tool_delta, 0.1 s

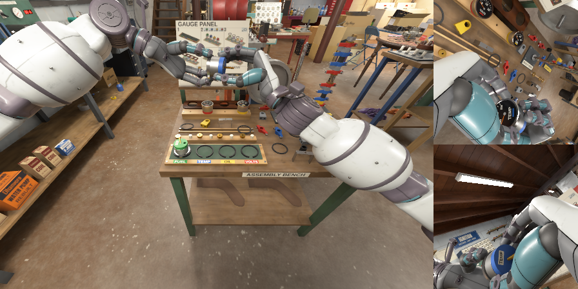R 18 143 490, -97 -1 24, 21 -50 84, 47, tips 21 16 153, 30 85 155, 6 82 155. L -25 145 501, 97 -1 -26, -12 -90 -42, 49, tips 21 -23 153, 30 -92 155, 6 -93 154. Base. Head 0 43. Camera 448, 0 68 73, 100 0 0

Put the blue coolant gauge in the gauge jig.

R500500500500500500482t501520498i500486496m500495497 L500500500500500500485t503478496i500514497m501509498 B500500500
